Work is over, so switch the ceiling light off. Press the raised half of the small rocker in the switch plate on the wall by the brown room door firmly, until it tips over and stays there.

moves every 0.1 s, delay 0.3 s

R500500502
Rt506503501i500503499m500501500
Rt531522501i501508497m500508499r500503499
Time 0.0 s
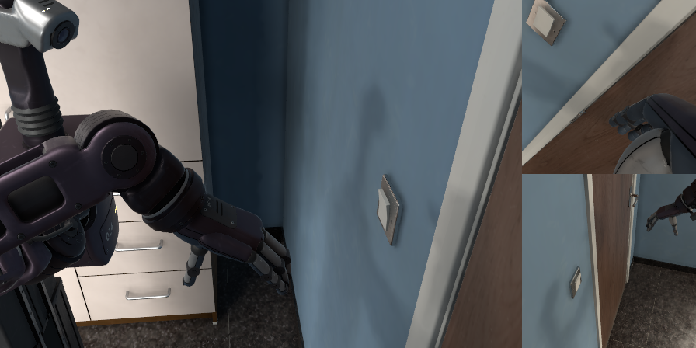C534 R494604346500600500600500508081t513490603i518589604m503590605r489590602l476588586e415579312

Rt549548489i503521488m500521494r499511496l498504498
Rt544570472i504527481m500528489r497524487l495508494
Rt511576460i504523481m500526486r496526483l492513488
Rt489555468i502514486m500519486l492512488
Ri501503497m500508493r499507493l495507493
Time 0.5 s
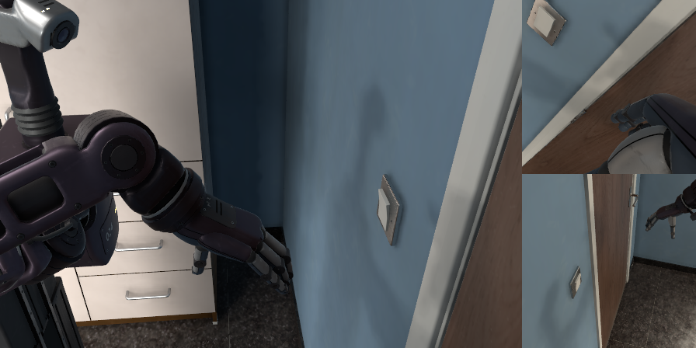C534 R494604346500600500600500508077t541508604i519597601m503598604r489594601l476588585e415579312

Rt489510495i501502498m501501499
Rt494499504i501493506m501473516r500491508l499499501
Rt492491511i502484513m501428510r502452517l502479511
Rt486486514i502478515m501412474r505419495l509444504
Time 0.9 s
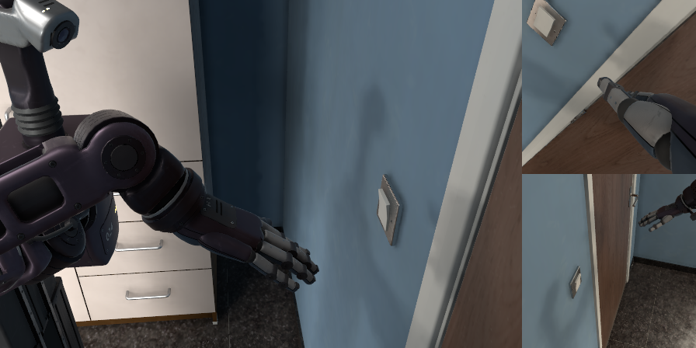C534 R494604346500600500600500508026t553584564i522618584m503626588r486619585l468599576e415579312

Rt482485510m500437451r506425460l513434477
Rt484489505m500476455r504459449l510455459
Rt490496500i500494503m500498480l506484466
Rt496498501l503500486
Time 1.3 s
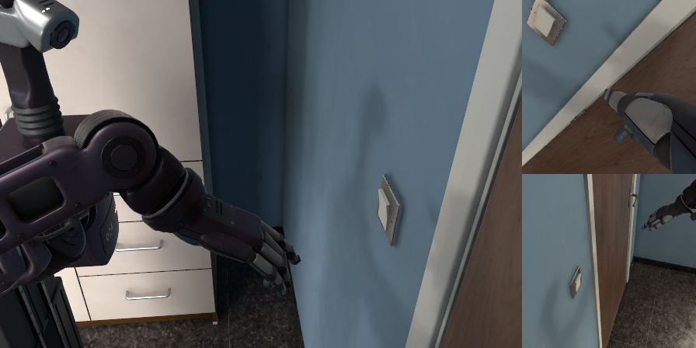C534 R494604346500600500600500508000t540574577i524601598m504543587r490554596l474561588e415579312

R501500501t500498501m500500498r500500496l501501495
R503501504498498499500
R505504509496496497500
R508507515494493495500t500499500
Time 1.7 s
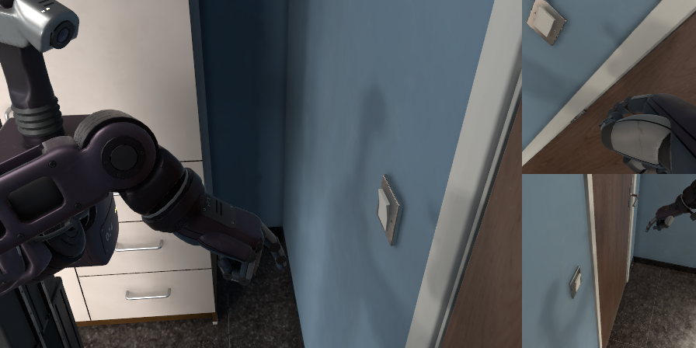C534 R494604346500600500600500508000t527568579i525593602m504534555r492531551l482531549e415579312

R511510520492490493500
R513511522490488492500
R514511522490487491500
R514511523490486491500
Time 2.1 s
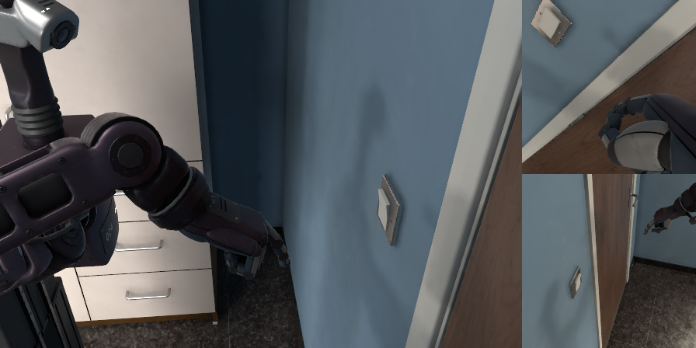C534 R497606350506600494599496516000t528566580i524592602m504534554r492531549l482531546e417577312

R514511523489486491500
R515511522489486491500
R515510522490487491500
R515510522490487491500
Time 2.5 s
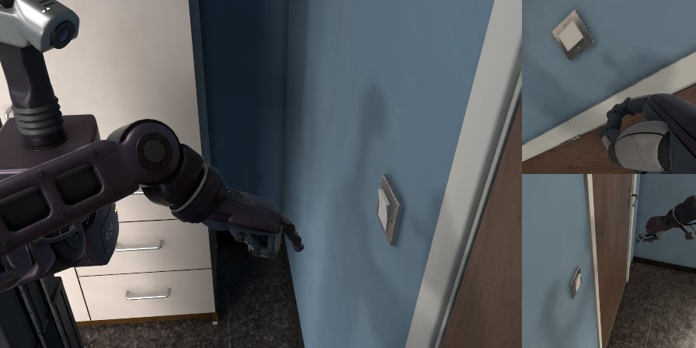C534 R503611358520596481592488536000t528566580i524592602m504534554r492531549l482531546e423574314

R515510522490486490500
R516509521490486490500
R516509521489487491500
R516508521489487491500
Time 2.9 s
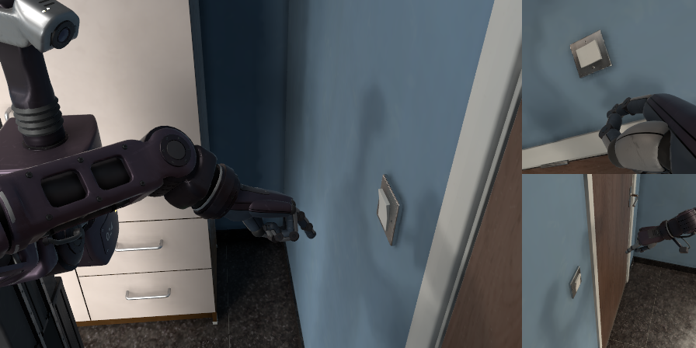C534 R510615367537589472582484555000t528566580i524592602m504534554r492531549l482531546e430570318

R517508522490486491500
R518508521490486491500
R518508521489486491500
R519507521489487491500
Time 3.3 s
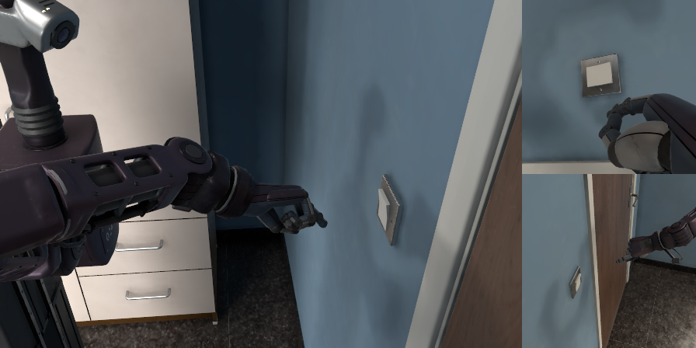C534 R517618375554578468567484573000t528566580i524592602m504534554r492531549l482531546e440567322

R519506522489487490500
R521506523490486490500
R523506522490486491500e529513505
R526506520490488492500e529514506
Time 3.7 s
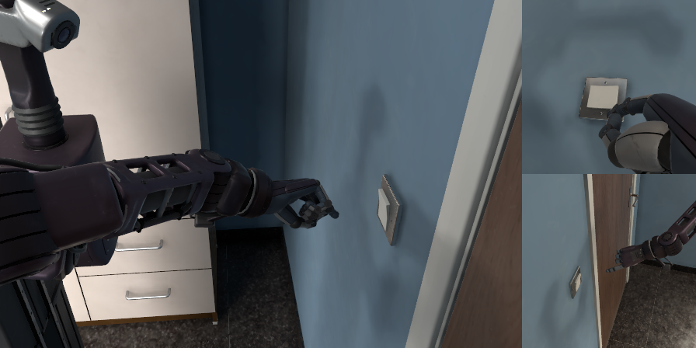C534 R524621382568566468551488585000t528566580i524592602m504534554r492531549l482531546e449568325

R530505518492489493500e527513508
R529503515494492495500e524513507
R525501508e517511505
R519499503
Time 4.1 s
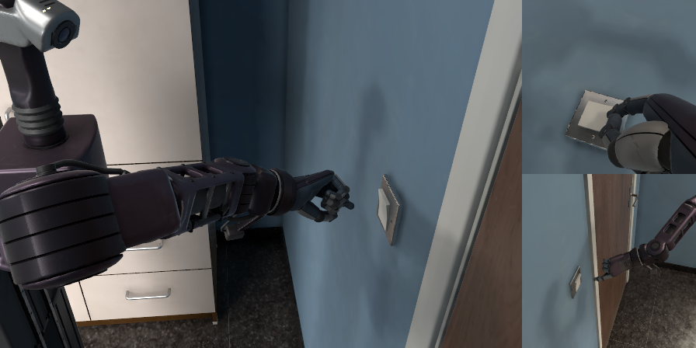C534 R536623392582551474531498595000t528566580i524592602m504534554r492531549l482531546e465573330

R514499502
R511499502500500499500
R511500502
R511501501
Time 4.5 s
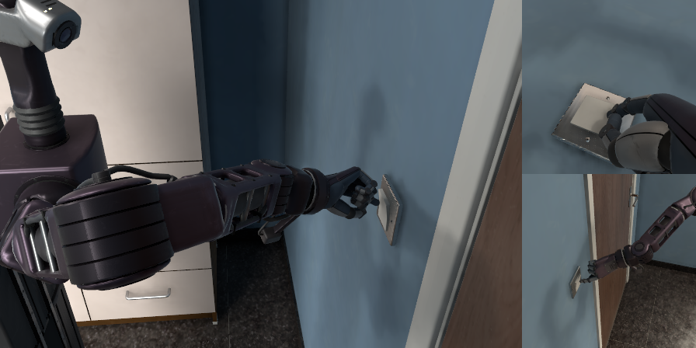C534 R547623395585547476527500596000t528566580i525592602m504534554r492531549l482531546e470575333

R511502501
Ri495502499
Ri494503499
hold
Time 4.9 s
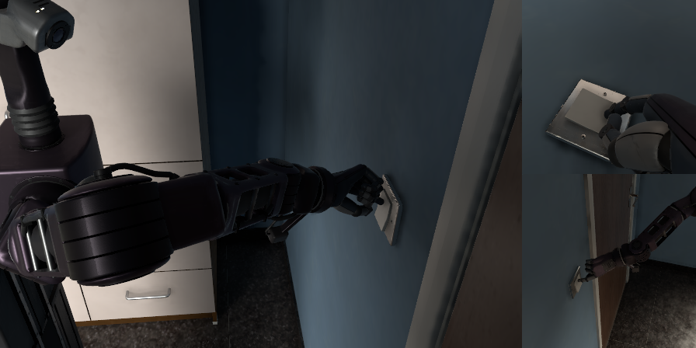C534 R548623396586547478524500597000t528566580i528590602m504534554r492531549l482531546e471575333

R502503500i493503499
R490502499
R474501498i494503499
R458500497i499501500
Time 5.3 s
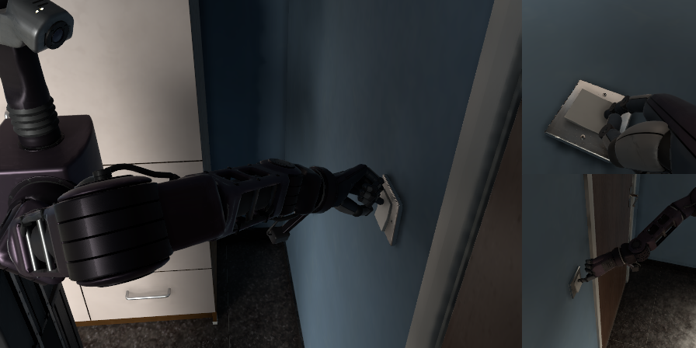C534 R548623396586547479524500597000t528566580i526591602m504534554r492531549l482531546e471575333

R455498496i502500501
R462498498i503499501
R476500500
R491501501
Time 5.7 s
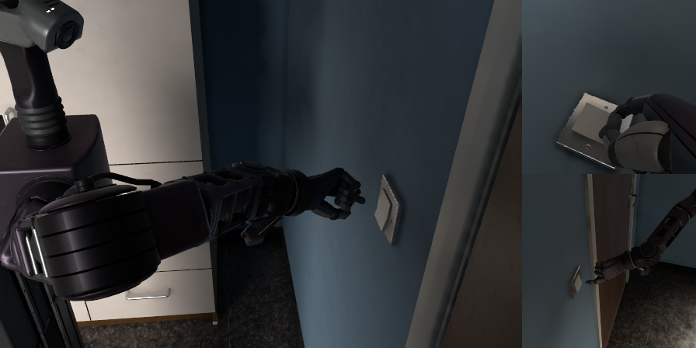C534 R534623394585547477526500597000t528566580i522594601m504534554r492531549l482531546e464575327

hold
hold
hold
hold
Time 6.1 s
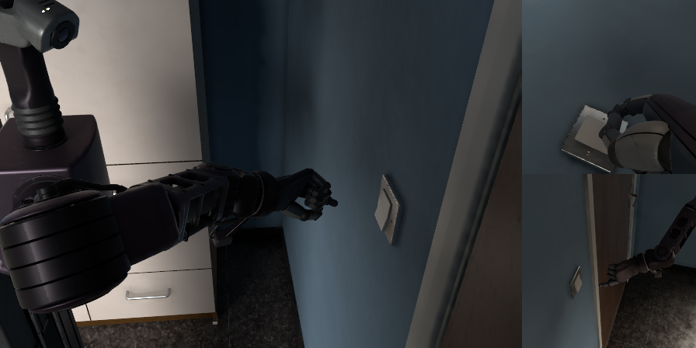C534 R528623394585547477526500596000t528566580i524593602m504534554r492531549l482531546e461574326

R499499502
R499499503
hold
hold
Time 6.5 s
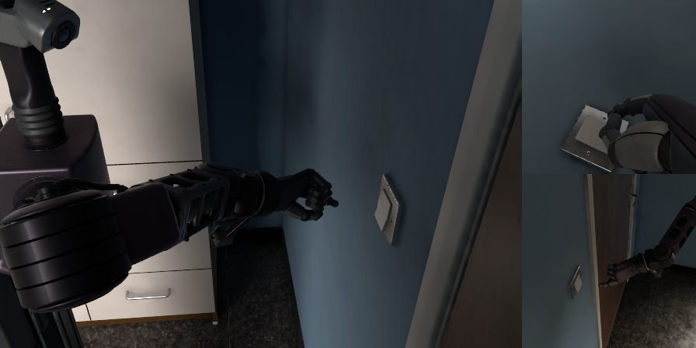C534 R528623394585547476527500596000t528566580i524593602m504534554r492531549l482531546e461574326

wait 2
Rt499493508i499499501m500499505r500500501
Rt497474521i497498501m500502523r500497511l501497504
Rt491443526i495497501m500525545r499510541l501499524
Rt488439518i495497502m499545545r498539552l498520543
Rt488448505m499553528r498562539l492552537
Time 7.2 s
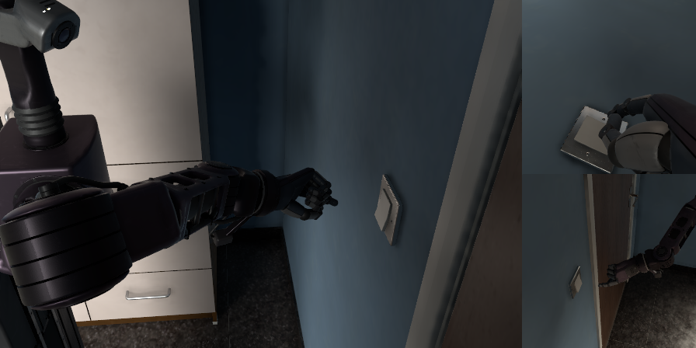C534 R528623394585547476527500596000t528563583i523593602m504533557r492531550l482531546e461574326

Rt492470497l494557516
Rm500519500
Rt498494498l501514495
hold
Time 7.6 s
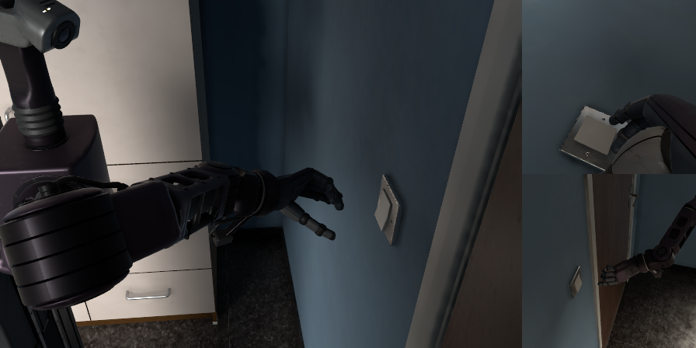C534 R528623394585547476527500596064t517504607i518590604m504571605r490562603l479547589e461574326

Rr500501500
Rl500501500
hold
Rl499502499
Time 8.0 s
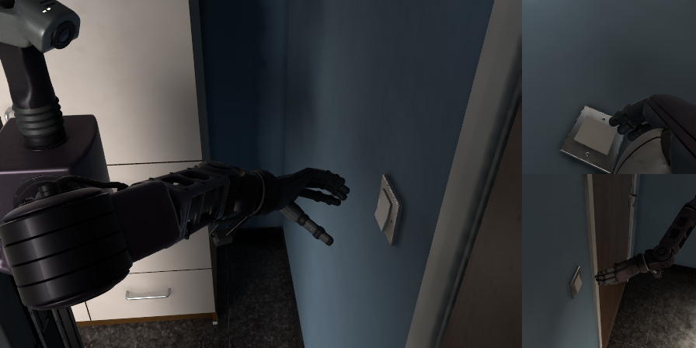C534 R528623394585547476527500596081t513490603i518589604m504590605r490590602l477586587e461574326

hold
hold
hold
hold
hold
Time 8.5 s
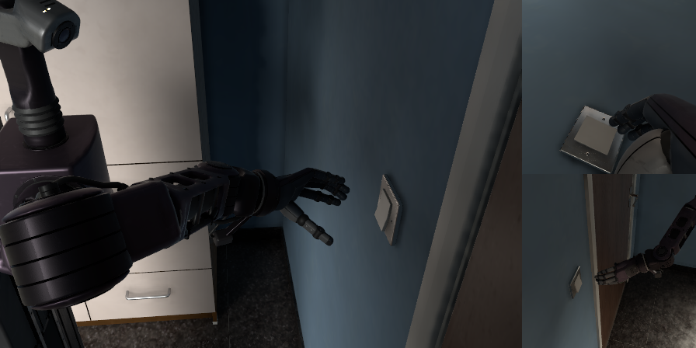C534 R528623394585547476527500596081t512490603i518589604m504590605r490590602l477587587e461574326

hold
hold
hold
hold
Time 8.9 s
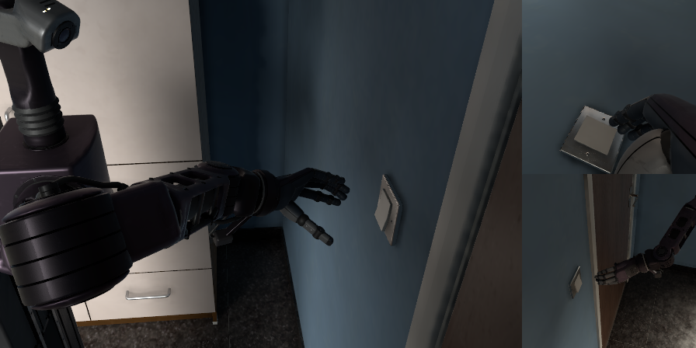C534 R528623394585547476527500596081t512490603i518589604m504590605r490590602l476587586e461574326

done
